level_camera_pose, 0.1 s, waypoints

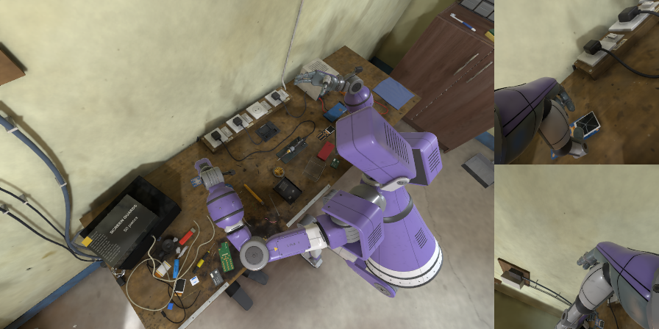R 293 639 668, -67 -17 -72, -73 3 68, 96, tips 15 -12 123, 21 106 124, 4 106 125, -13 107 122. L -111 941 409, -1 100 2, 49 2 -87, 19, tips 16 -23 107, 17 -71 107, 6 -44 74, -10 -40 66. Camera 1618, 6 90 44, 100 -7 0
R573660417433483428427503568096t500500500i500500500m500500500r500500500 L472735352499600502549502413019t500500500i500500500m500500500r500500500

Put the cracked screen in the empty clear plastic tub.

L472737352498600503549503413020t500501500r500500499
